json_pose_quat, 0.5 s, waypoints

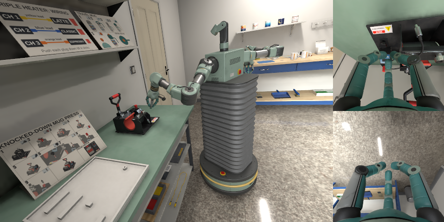R 103 -586 979, 0 0 -100, 100 -6 0, 14, tips 0 -15 147, 13 8 146, -13 7 146. L 271 589 978, 44 9 -89, -71 64 -29, 10, tips 0 13 147, 11 -7 146, -11 -7 146. Base. Camera -711 1151 1372, 76 -54 -38, -62 -77 -15
{"right": {"position": [0.103, -0.586, 0.979], "rotation": [0.000, -0.727, -0.686, 0.000], "gripper": 0.014, "thumb": [0.000, -0.015, 0.147], "index": [0.013, 0.008, 0.146], "middle": [-0.013, 0.007, 0.146]}, "left": {"position": [0.271, 0.589, 0.978], "rotation": [0.225, -0.418, 0.878, -0.056], "gripper": 0.010, "thumb": [0.000, 0.013, 0.147], "index": [0.011, -0.007, 0.146], "middle": [-0.011, -0.007, 0.146]}, "base": [0.000, 0.000, 0.000]}

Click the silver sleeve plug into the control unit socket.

{"right": {"index": [0.013, 0.008, 0.147], "middle": [-0.013, 0.008, 0.147]}, "left": {"position": [0.203, 0.652, 0.967], "rotation": [0.222, -0.167, 0.957, -0.084], "middle": [-0.012, -0.007, 0.146]}}
